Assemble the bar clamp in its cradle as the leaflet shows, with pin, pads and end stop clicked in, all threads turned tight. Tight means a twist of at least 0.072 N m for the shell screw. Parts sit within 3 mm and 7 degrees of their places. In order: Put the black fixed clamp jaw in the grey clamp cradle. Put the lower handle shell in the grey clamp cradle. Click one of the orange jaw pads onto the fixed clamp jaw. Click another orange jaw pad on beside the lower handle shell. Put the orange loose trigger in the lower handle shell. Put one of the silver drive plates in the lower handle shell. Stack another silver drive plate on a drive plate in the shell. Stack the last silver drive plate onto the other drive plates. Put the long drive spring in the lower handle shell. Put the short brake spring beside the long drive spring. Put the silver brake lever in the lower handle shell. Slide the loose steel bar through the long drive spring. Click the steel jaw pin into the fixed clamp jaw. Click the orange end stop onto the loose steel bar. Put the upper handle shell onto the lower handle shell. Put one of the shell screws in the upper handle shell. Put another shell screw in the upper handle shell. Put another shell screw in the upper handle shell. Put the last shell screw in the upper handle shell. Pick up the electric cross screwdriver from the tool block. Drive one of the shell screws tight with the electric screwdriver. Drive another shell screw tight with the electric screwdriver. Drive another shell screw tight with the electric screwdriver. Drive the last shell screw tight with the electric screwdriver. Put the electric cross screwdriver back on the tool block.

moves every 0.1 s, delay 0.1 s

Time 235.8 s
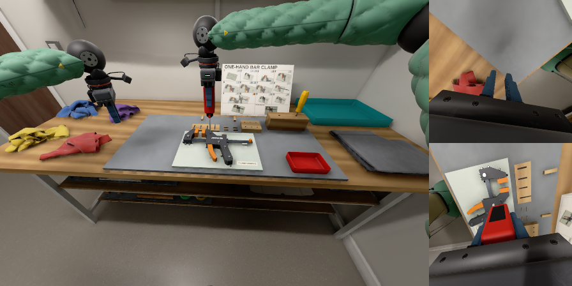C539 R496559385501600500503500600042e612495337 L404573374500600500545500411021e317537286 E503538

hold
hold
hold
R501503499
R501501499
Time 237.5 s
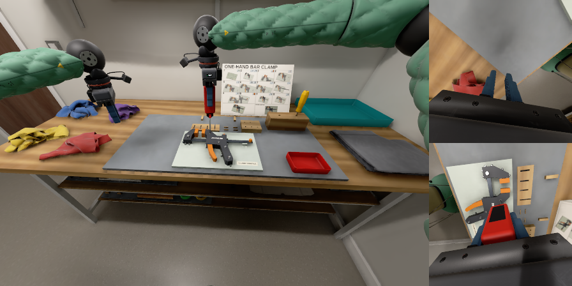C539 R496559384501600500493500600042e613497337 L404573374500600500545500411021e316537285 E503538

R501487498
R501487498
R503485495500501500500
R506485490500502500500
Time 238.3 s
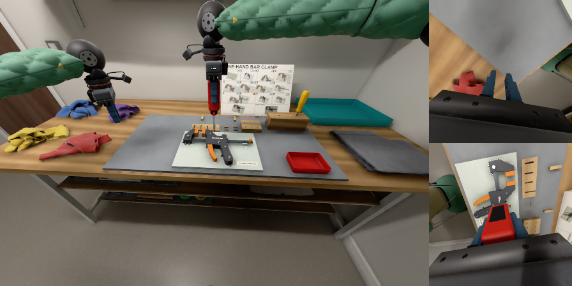C539 R501553375501600500500500600042e618493332 L404573374500600500545500411021e317537285 E503538

R513505478500504500500
R507505488500502500500
R503502495
R501500497
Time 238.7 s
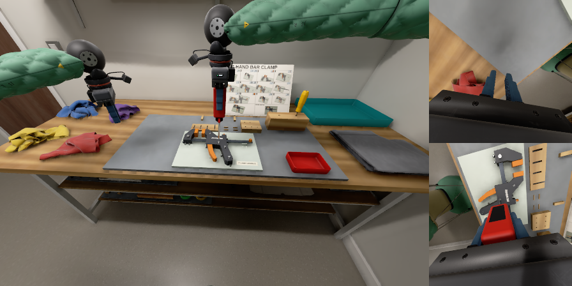C539 R505556368501600500505500600042e624492328 L404573374500600500545500411021e316537285 E503538

hold
hold
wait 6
R500498499
hold
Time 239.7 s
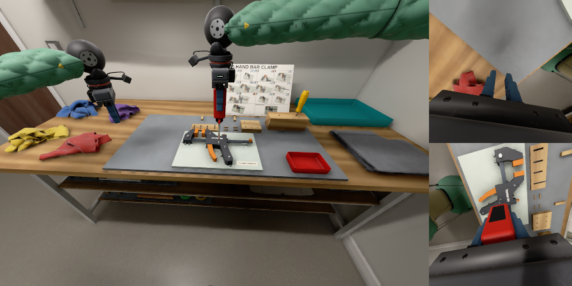C539 R505556368501600500505500600042e624493328 L404573374500600500545500411021e316537285 E503538

hold
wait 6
R501499498
R502501498
R502504498
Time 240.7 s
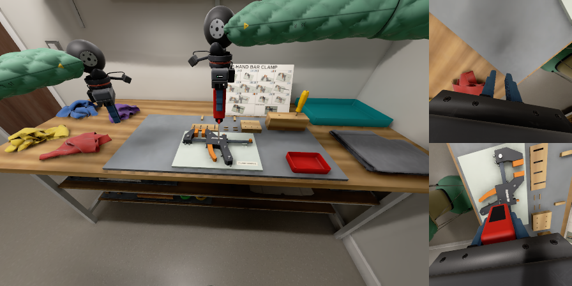C539 R505556368501600500505500600042e624493328 L404573374500600500545500411021e316537285 E503538

R502505499
R501505499
R501505499500501500500
R501505499
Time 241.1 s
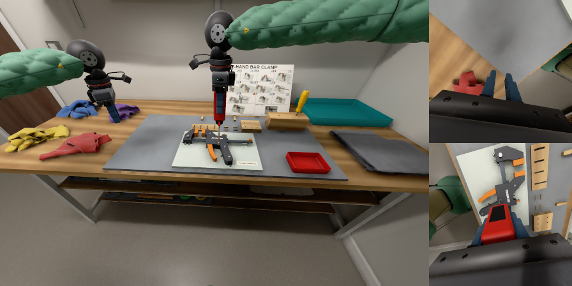C539 R505558368501600500505500600042e625494329 L404573374500600500545500411021e316537285 E503538

hold
hold
hold
hold
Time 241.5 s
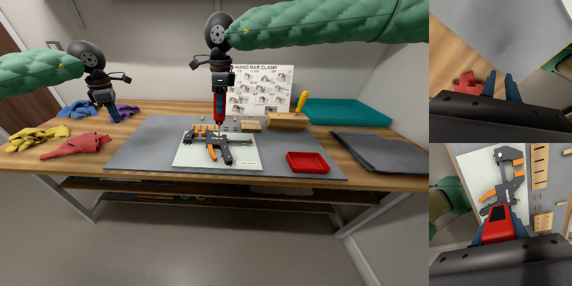C539 R505558368501600500505500600042e625494329 L404573374500600500545500411021e316537286 E503538

hold
hold
hold
hold
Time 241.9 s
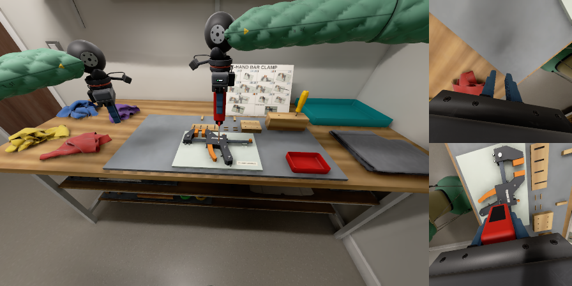C539 R505558368501600500505500600042e625494329 L404573374500600500545500411021e316537286 E503538

hold
hold
R501504498
hold
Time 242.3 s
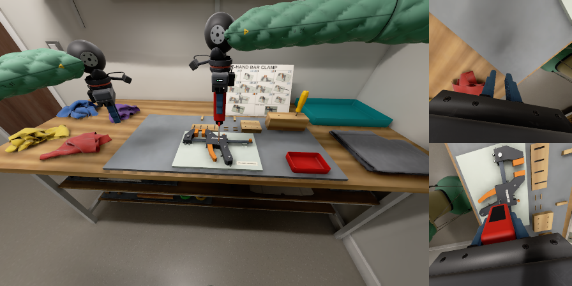C539 R505559368501600500505500600042e625494329 L404573374500600500545500411021e316537286 E503538

R501504499
R502505499
hold
hold
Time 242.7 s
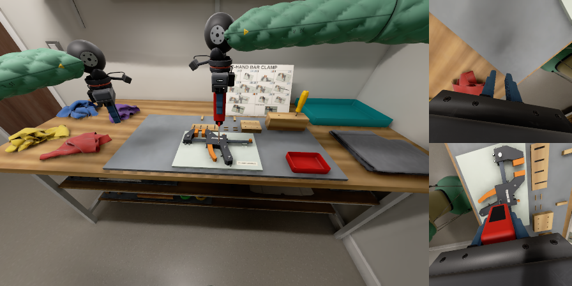C539 R505559368501600500505500600042e625494329 L404573374500600500545500411021e316537286 E503538

R501504499
hold
R501504499
hold
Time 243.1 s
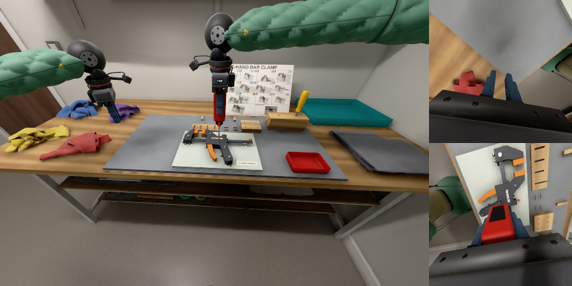C539 R505559368501600500505500600042e625494329 L404573374500600500545500411021e316537286 E503538

hold
R501505498
hold
hold
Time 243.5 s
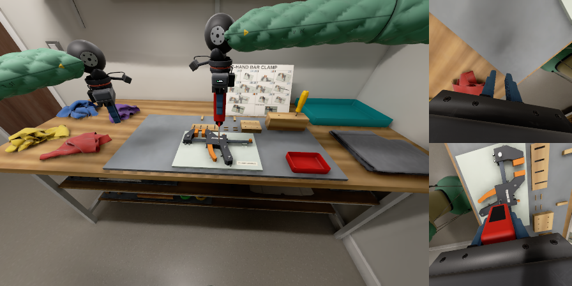C539 R505559368501600500505500600042e625494329 L404573374500600500545500411021e316537286 E503538

R502504499
hold
hold
R501505499
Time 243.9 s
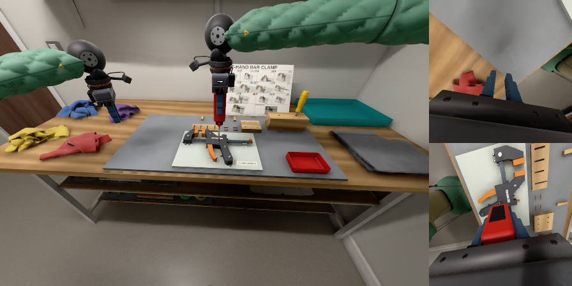C539 R505559368501600500505500600042e625494329 L404573374500600500545500411021e316537286 E503538

hold
hold
hold
hold
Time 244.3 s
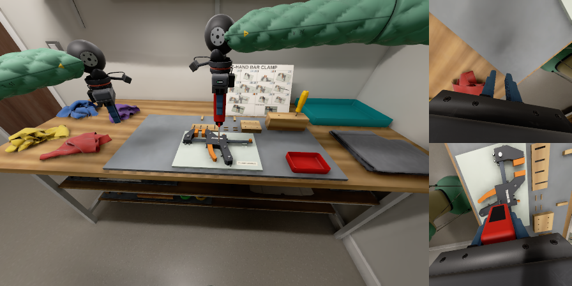C539 R505559368501600500505500600042e625495329 L404573374500600500545500411021e316537286 E503538

hold
hold
hold
hold
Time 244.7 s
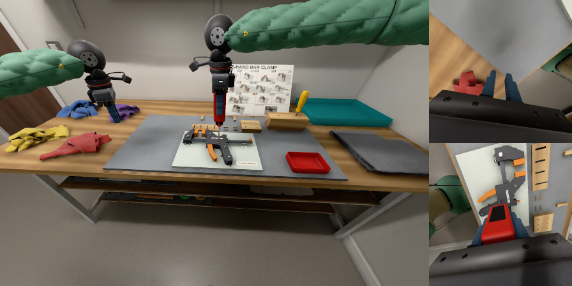C539 R505559368501600500504500600042e625495329 L404573374500600500545500411021e316537286 E503538

hold
hold
hold
hold
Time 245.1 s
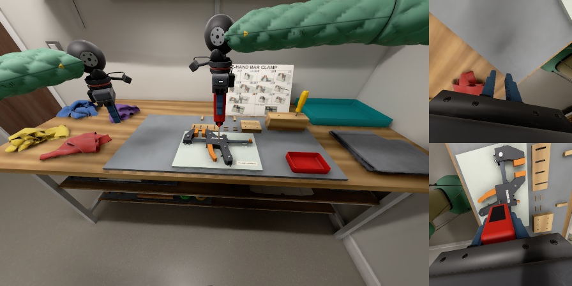C539 R505559368501600500504500600042e625495329 L404573374500600500545500411021e316537286 E503538

hold
hold
hold
hold
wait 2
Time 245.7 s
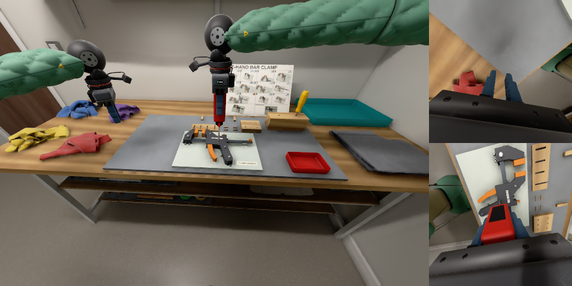C539 R505559368501600500504500600042e625495329 L404573374500600500545500411021e316537286 E503538

R501501498
R501499498
hold
R501498498
hold
R501497499500498500500
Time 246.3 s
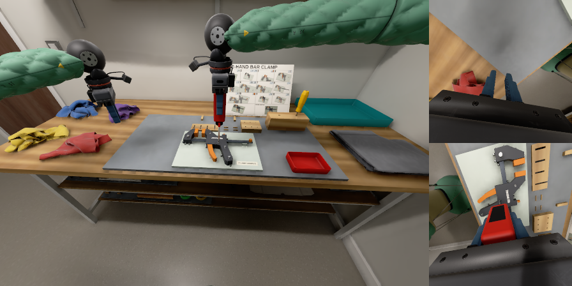C539 R505559368501600500504500600042e625494329 L404573374500600500545500411021e316537285 E503538

R501497499500492500500
R501498499500490500500
hold
R501498498500498500500
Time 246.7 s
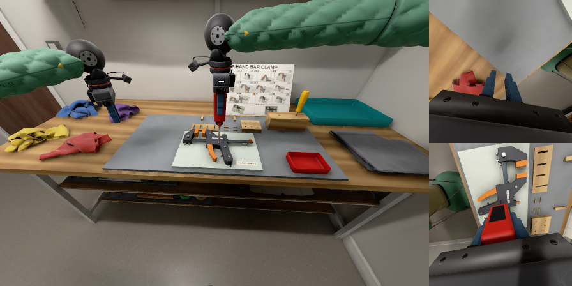C539 R505559368501600500496500600042e625496329 L404573374500600500545500411021e316537285 E503538

hold
hold
hold
R501494499
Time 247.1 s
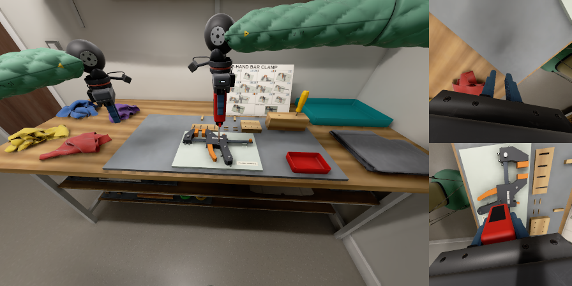C539 R505559368501600500494500600042e625496330 L404573374500600500545500411021e316537285 E503538

R501491499
R501488499
R502488498
R504486495500501500500
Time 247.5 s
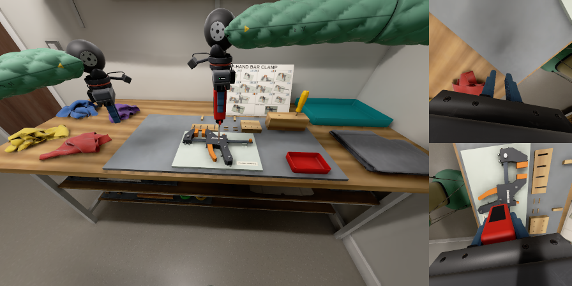C539 R505556368501600500494500600042e625495329 L404573374500600500545500411021e316537285 E503538

R507485491500503500500
R512492484500506501500
R516500479500508501500e514499490
R515506481500507500500
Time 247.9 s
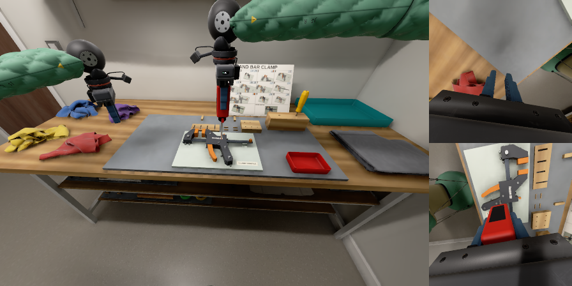C539 R508553363501600500500500600042e628493326 L404573374500600500545500411021e317537285 E503538

R509506488
R504504495500502500500
hold
hold
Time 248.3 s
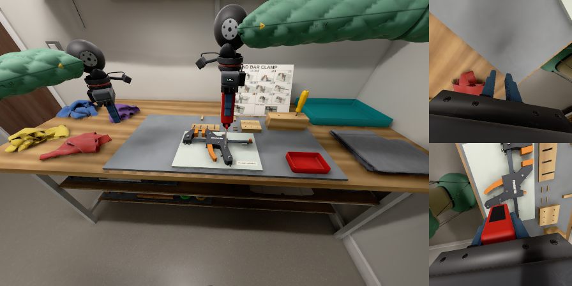C539 R511556360501600500505500600042e632493323 L404573374500600500545500411021e316537285 E503538

hold
hold
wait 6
R500499498
R500502498
